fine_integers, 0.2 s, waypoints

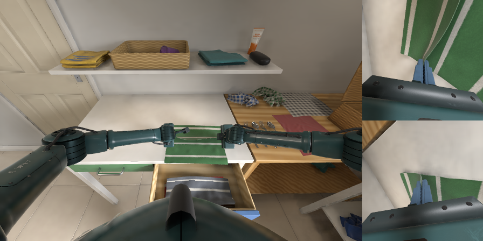R 568 -222 850, 60 0 -80, -80 -1 -60, 2. L 576 59 852, 61 1 -79, -79 -3 -61, 2. Base. Head 0 43. Camera 112 0 1403, 73 0 -68, 0 -100 0
56795,-22174,85046,-18581,18455,-6283,192,57579,5906,85187,-18694,18169,-6294,190,0,0,0,-4,7503

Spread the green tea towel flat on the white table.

56680,-22185,84792,-18576,18461,-6289,0,57531,5909,84880,-18685,18171,-6305,38,-3,6,0,22,7476
